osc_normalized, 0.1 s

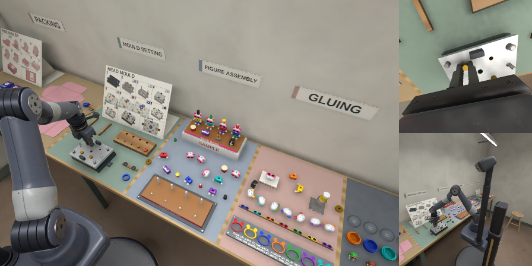R 461 275 866, -1 0 -100, -3 -100 0, 13. Base. Camera 48 -525 1736, 61 29 -74, 43 -90 0

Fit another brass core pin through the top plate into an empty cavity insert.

[0.000, 0.000, 0.000, 0.000, 0.000, 0.000, 0.48, 0.000, 0.000, 0.000]
